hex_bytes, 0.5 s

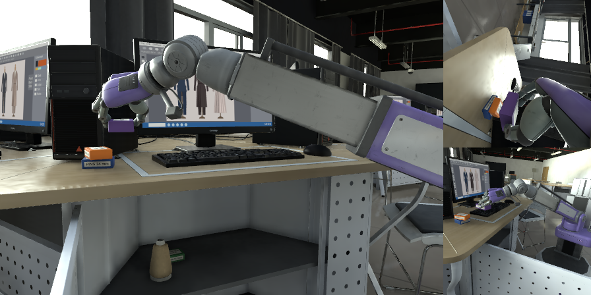R -220 18 706, -25 56 79, -96 -7 -26, 46, tips 15 15 122, 24 76 123, 6 75 123, -8 29 65, -17 31 56. Camera 498, 0 11 99, 100 -1 0

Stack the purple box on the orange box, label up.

5DDA39BDE6DF7E1738AC5800800800800800800800800800800800800800800800
